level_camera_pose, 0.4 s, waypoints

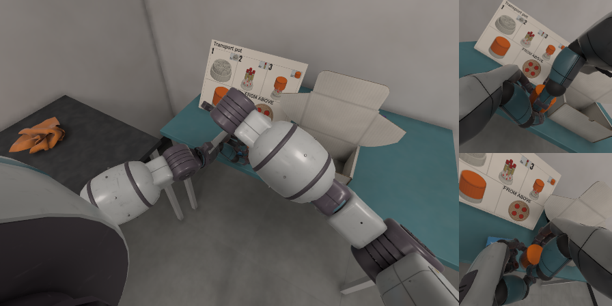R 77 541 477, 0 100 -1, 71 0 71, 49, tips 22 22 153, 34 92 155, 9 91 154. L 67 578 479, 87 49 -1, 0 -2 -100, 32, tips 22 -22 153, 22 -92 154, 9 -56 78. Base. Head 29 50. Camera 672, 0 77 64, 100 0 0
R519635369500600499571500571049t500500500i500500500m500500500 L517644370587549499500498400032t500500500i500500500m500500500 B500500500 E500500

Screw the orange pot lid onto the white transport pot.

R519635369501600499569500573034t504535491i497480495m500484495 L517645370587549498498498400033t500501500i500499500
